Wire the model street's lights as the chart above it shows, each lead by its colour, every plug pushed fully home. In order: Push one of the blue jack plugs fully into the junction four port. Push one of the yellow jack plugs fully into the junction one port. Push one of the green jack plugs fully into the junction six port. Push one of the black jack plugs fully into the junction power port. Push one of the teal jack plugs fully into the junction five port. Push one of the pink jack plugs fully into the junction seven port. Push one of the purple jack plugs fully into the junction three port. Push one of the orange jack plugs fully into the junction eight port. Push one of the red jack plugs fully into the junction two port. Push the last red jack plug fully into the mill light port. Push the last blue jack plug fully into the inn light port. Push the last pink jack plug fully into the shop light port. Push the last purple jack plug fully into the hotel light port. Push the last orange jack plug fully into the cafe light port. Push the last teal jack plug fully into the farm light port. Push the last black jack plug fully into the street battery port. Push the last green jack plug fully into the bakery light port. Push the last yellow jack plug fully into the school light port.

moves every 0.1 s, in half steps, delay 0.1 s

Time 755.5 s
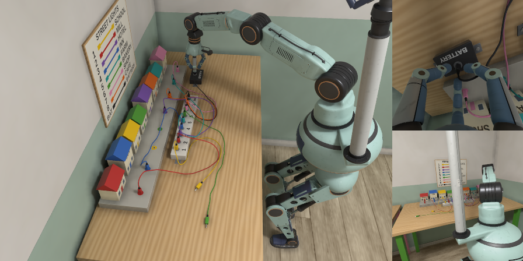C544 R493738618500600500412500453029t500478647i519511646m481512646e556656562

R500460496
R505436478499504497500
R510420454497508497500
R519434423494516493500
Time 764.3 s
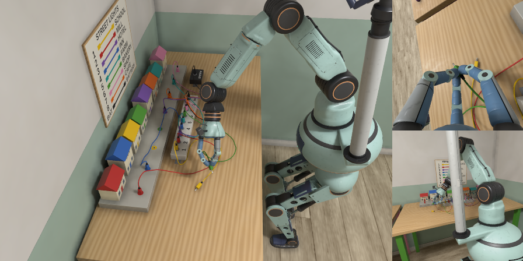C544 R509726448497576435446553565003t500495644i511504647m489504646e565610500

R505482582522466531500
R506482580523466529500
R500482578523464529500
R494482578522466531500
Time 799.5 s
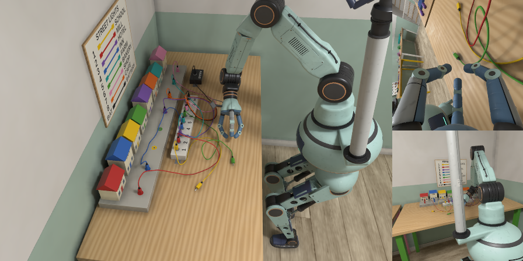C544 R531739493500557418500582557028t500478647i519511646m481511646e558622530

R502506494
hold
hold
hold
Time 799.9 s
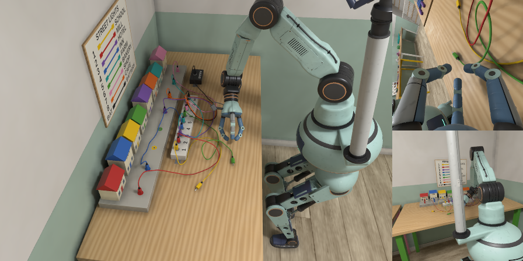C544 R532741492500557418500582557028t500478647i519511646m481511646e558623529

R502508475t500501500m500499500
R503516451
R502520442502502501500
R502518442
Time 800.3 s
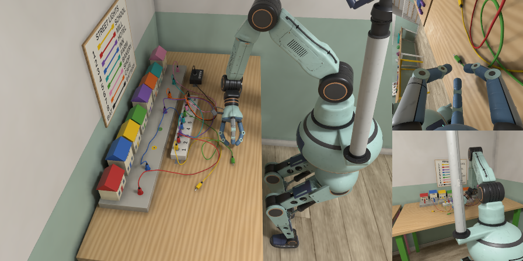C544 R532743485500557418500582557027t500479647i519511646m481511646e556624527

R502518442
R502518447
R501520466500502500500
R502522486
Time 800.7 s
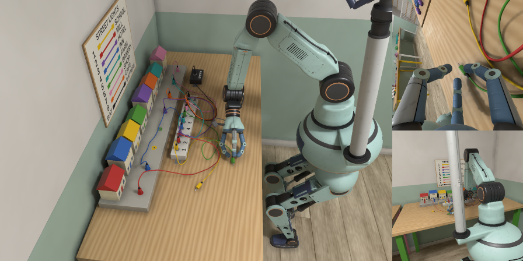C544 R533747473500558418500582558027t500479647i519511646m481510646e553626520

R502520496
R500516500
hold
R500504500i500501501
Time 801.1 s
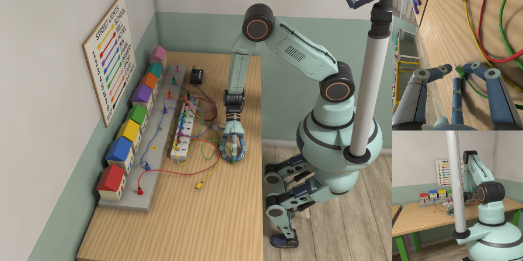C544 R533751472499558418501582558026t500479647i519509646m481509646e550629519

Rm501502501
hold
Rt500505500i496500501m505500501
R497502501i495499500m505500500
R498502504t500505500i495499500m506499500
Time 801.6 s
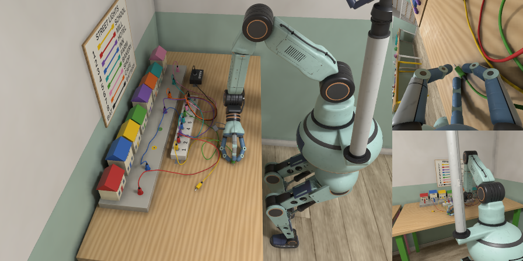C544 R533751472499558418501582558021t500481647i517508647m483508647e550629519

Rt500505500i495499500m505499500
R500502504t500505500i495498500m505499500
Rt500505500i499501500m501501500
Rt500506496i490496494m511495494
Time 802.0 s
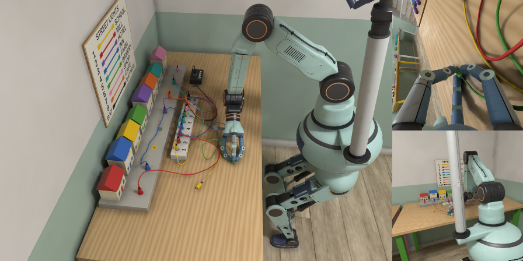C544 R533751473499558418501582558011t500488647i513506647m487506647e550630520

R500502500t500514491i479490486m522489486
R500500500t500518487i472486479m528485478
R500494500t500520486i468484474m533483472
R500486500t500522484i466484470m535482468
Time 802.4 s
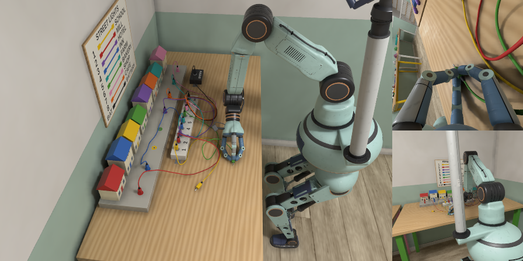C544 R533751473499558418501582558003t500494642i511502644m489504646e550630520

R500474500t500522484i465484469m536482467
R500464500m536482466
R500462500m536481467
R500464500
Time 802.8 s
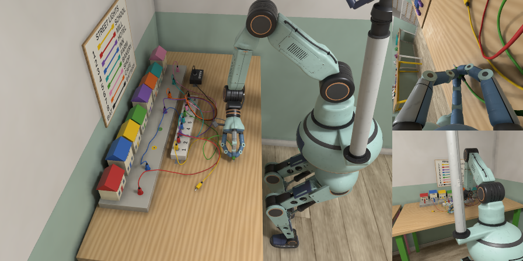C544 R533745473499558418501582558002t500496642i511501644m490504645e553625519

R500474500
R500488500t500520485i465485470m535482468
R500496500
hold
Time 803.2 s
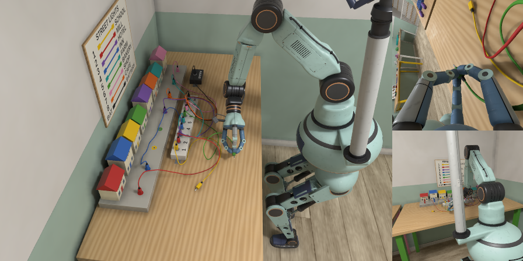C544 R533741473499558418501582558002t500496642i511501644m490504645e556621519

hold
R494484504501496503500
R486468514503492508500
R470462531508484516500
R454466548515474526500
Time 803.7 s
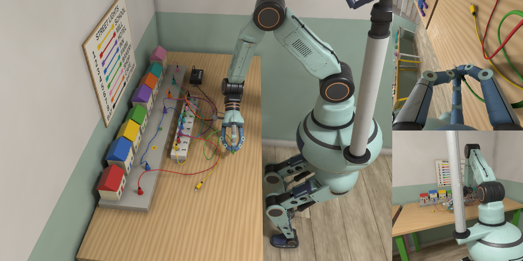C544 R531737475500559419497581559002t500496642i511501644m490504645e559618518

R449474555518468529500i466485471m534482469
R448478554519466532500
R449482550519466532500
R451484545519466532500
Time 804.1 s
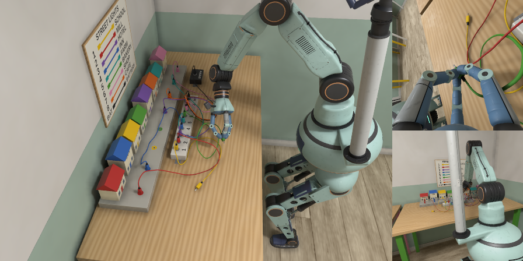C544 R521731486503569427466569564002t500496642i511500644m490504645e563614519

R452484539519466532500
R451484536520466534500
R451484530519466534500
R453482526519466532500
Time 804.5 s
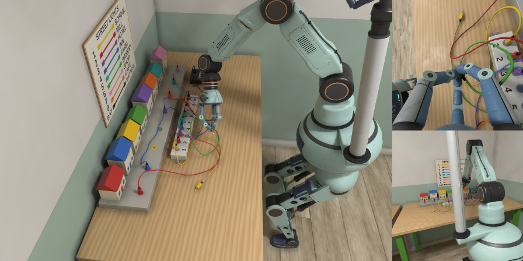C544 R510728496502579439435547559001t500496641i511497643m492506645e564613519

R451482525519468532500t500514490i470494477m524481475
R448482522521466533500t500511493i473497481m522479477
R449482518521466533500t500487508i499513505m495494502
R448482516519468532500t500496504i487505497m508486493
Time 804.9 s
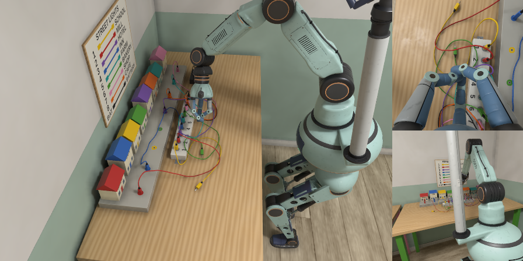C544 R499724502496587452412520544000t500503637i506491639m500510643e565612517

R446480517519468534500t500490507i497511503m498492500
R448480516519466534500t500489508i503509504m497498502
R458484513515472526500
R478492506508488512500m498497500
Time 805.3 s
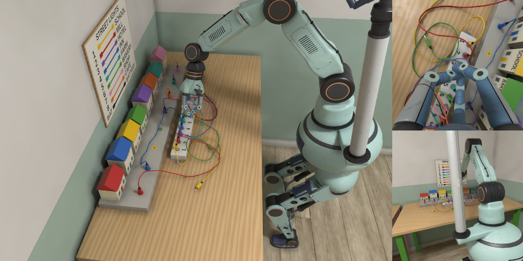C544 R487720506485591462402492520000t500500640i511492644m495510646e565612516

Rm498496500
Ri498503500
Rt500497500i498506500m497499500
R507500499497504490500t500487500i507511500m489506500
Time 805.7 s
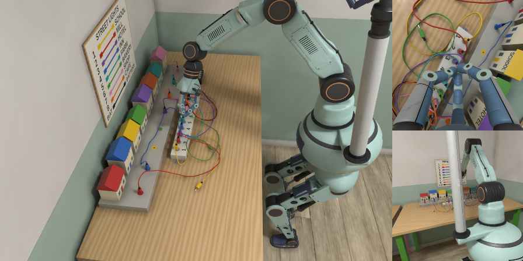C544 R484719507482592464402486514005t500491646i512500647m492505647e565612516

R517502496496512477500i508509500m490506500
R522504494497518466500
R525506493493522458500
R524506495493524454500
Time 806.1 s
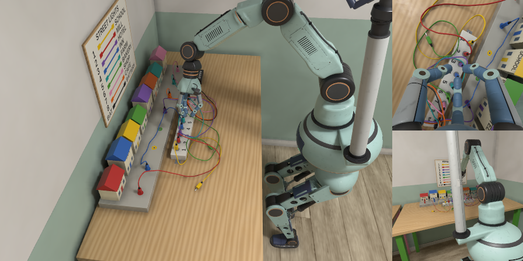C544 R487720506493593463403502522025t500479646i518510646m482510647e563613516

R524508495493524454500
R522510494493522454500
R519512495493522454500
R519516497493524454500
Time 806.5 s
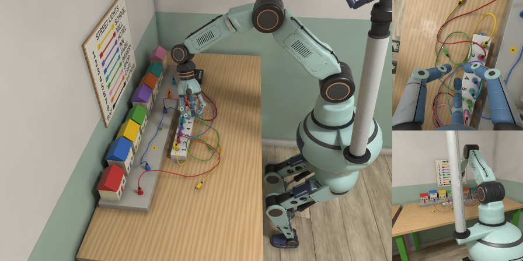C544 R493721504518589458415535538028t500478646i519511647m481511647e556621517

R519518497493524454500
R517524496493524454500
R514530497492522456500
R510536497493518465500
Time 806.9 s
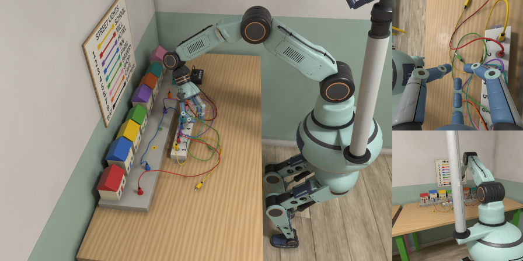C544 R498724503539576448441563550028t500478646i519511647m481511647e547633520

R505542498496512479500
R507536499
R510526497
R508514497500500500500
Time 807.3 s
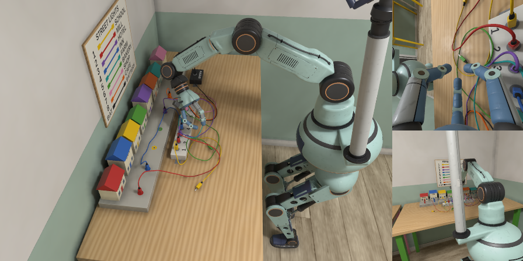C544 R500732503547567442458574552028t500478646i519511647m481511647e542644523

R505508498
hold
hold
R515524480t500501500
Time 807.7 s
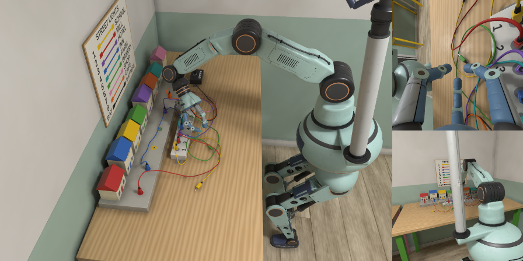C544 R501735502547567442458574552028t500478646i519511647m481511647e542644523

R530548463
R535556456
R532552459
R522540472
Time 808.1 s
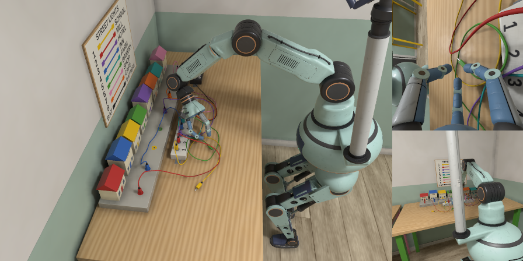C544 R506743496547567442458574552027t500479646i519511647m481511647e542644520

R509528489
R503520497
R500516500
R500510500
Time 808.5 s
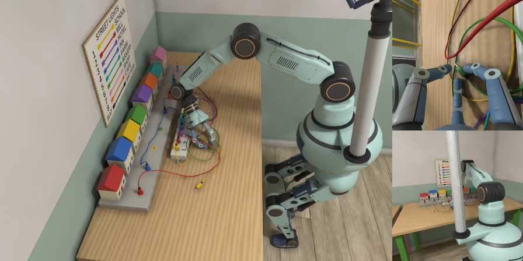C544 R509750492547567442458574552027t500479646i519511647m481511647e540646519

hold
hold
R500502500t500504500i496499500m504499500
R500504500
R499504502t500504500i496499500m505499500
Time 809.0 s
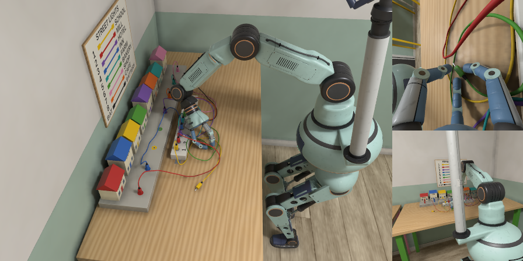C544 R509751492547567442458574552025t500480646i518509646m482509646e540647519

R497504501t500504500i496499500m504499500
Rt500504500m504499500
R499502502t500504500i496500500m504499500
Rt500504500i496500500m504499500
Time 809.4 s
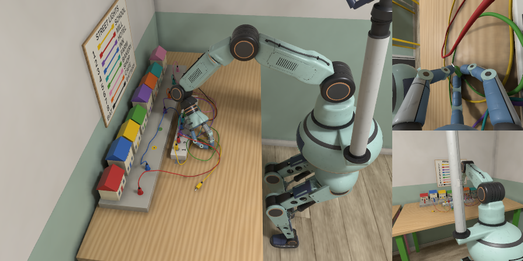C544 R509752492547567442458574552014t500485646i514506646m487506646e540648519

Rt500503498i496499498m505499498
R500496500t500511493i483493490m517492489
R500488500t500520487i472486479m528486478
R500474500t500525482i464482468m536482467
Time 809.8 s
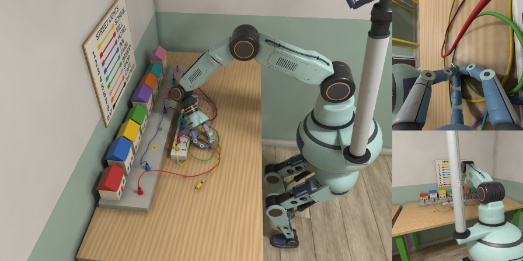C544 R509751493547567442458574552007t500491644i512505645m489504646e540647519

R500464500t500521485m535483467
R500462500t500519486i465485469
R500462500
R500474500t500521485i465484469
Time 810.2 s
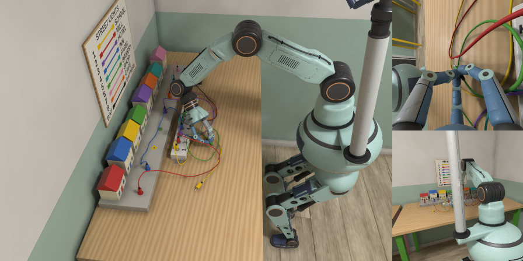C544 R509745493546567442458574552001t500496642i511502644m490503645e542643519

R500488500
hold
hold
hold
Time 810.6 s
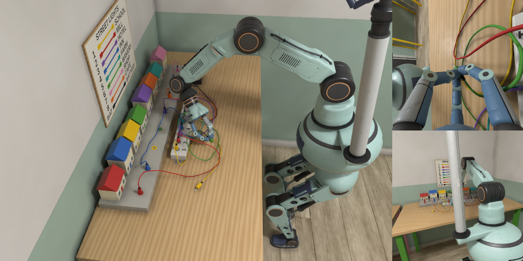C544 R509741493547567442458574552001t500497641i511502644m490503645e543640518

R497482501500498504500
R495462507501494509500
R488450523504484521500
R479446537506474533500
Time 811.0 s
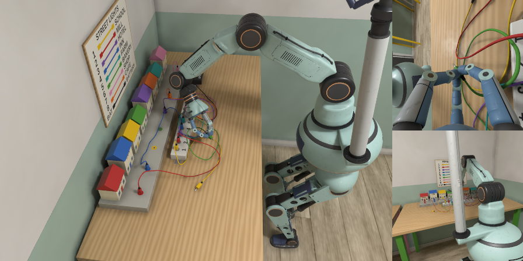C544 R508736494545570444452571551001t500497641i511502644m490503645e545637518

R471452540506472537500
R465462538507470540500
R459470531507470540500
R456474523507470540500
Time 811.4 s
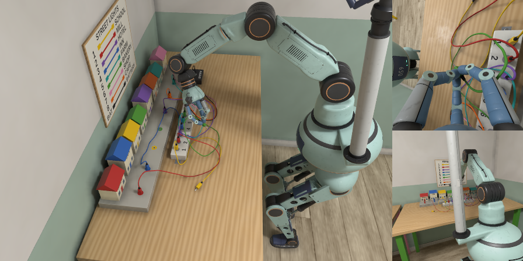C544 R501726503533584457424551540001t500497641i511502644m490503645e551627517

R454476518507470542500
R455476516509470542500
R455480514509470541500
R455480510507470540500
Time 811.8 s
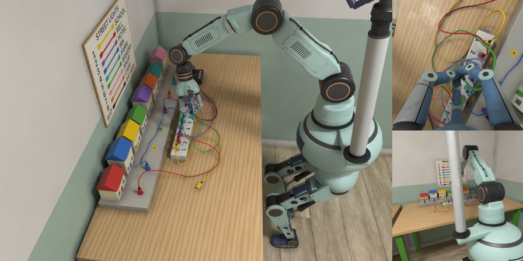C544 R490721507514594467405521522001t500497641i511502644m490503645e556621516

R455480510507470540500
R454482511507470540500
R452484511507472542500
R450486512507472542500
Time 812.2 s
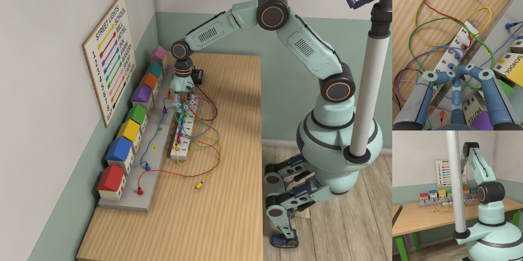C544 R479718510492596473400491499001t500497641i511503644m490503645e560617515

R447494513507470540500
R447504513507470540500
R451518510506472539500
R457532510505476535500
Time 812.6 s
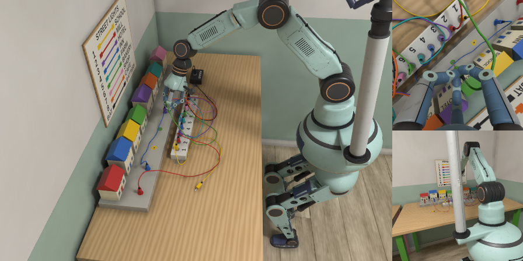C544 R467717512469591473411462476001t500497641i511503644m490503645e560616516

R468546509505480530500
R479550504505482526500
R488552504502490516500
R490548503
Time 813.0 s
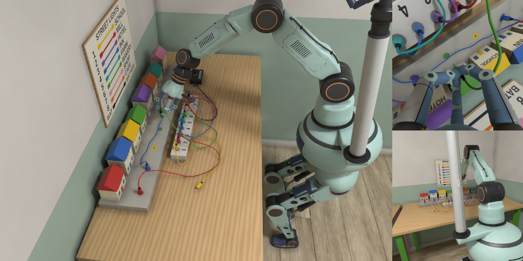C544 R460727514455584470425446461001t500497641i511502644m490503645e556620518

R488536502499500502500
R487522501
R491510501
R496506500
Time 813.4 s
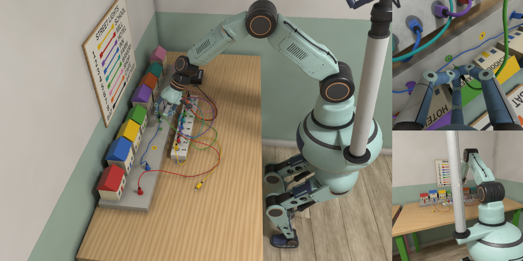C544 R457733514454583470426445461001t500497641i511502644m490503645e552626519

hold
R498500499
hold
hold
R504508491503504499500
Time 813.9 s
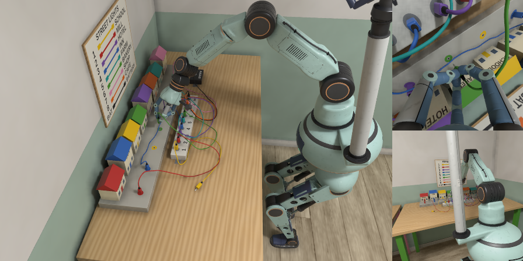C544 R457734514454583470426445461001t500497641i511502644m490503645e552627519

R508516481503508497500
R507518479503510499500
R503520486500512500500
R499516491500510500500
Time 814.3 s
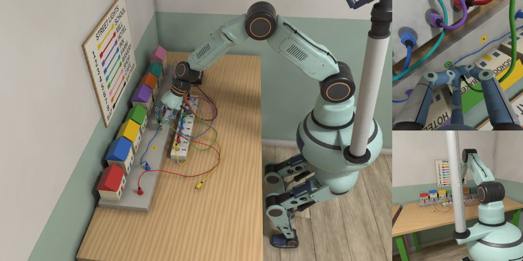C544 R458737511453584474423446465001t500497641i511502644m490503645e552626517

R495510496500510500500
R486504498500512500500
R475502498500512500500
R469502496500512500500
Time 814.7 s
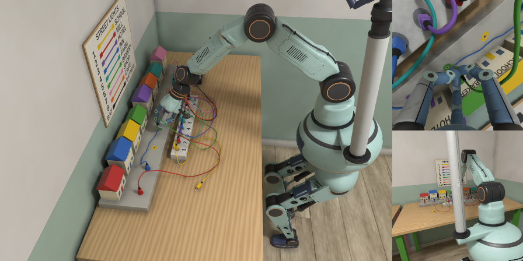C544 R456739510451584478420446472001t500497641i511502644m490503645e550627515

R467500495500510500500
R467498497500508500500
R475500498
hold
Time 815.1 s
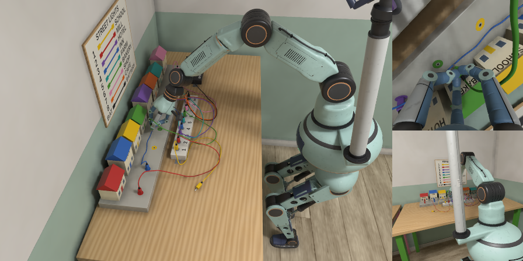C544 R448739509450585482418447477001t500497641i511502644m490503645e548631514

R504500500
R511500500500498500500
R515500500500494500500
R514500502500492500500
